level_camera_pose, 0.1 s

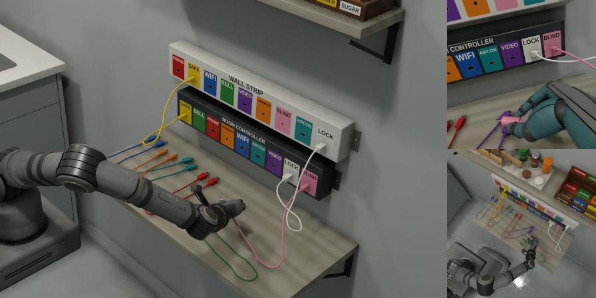R 40 1058 1335, -22 54 81, 97 0 26, 3, tips 13 27 105, 13 49 106, 6 38 55. Base. Camera 1139, 2 55 83, 100 -3 0
R510765584478554581597500526003t500500500i500500500m500500500 B500500500

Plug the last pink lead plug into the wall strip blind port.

R512747584496554584600500505001t500507498i501494498
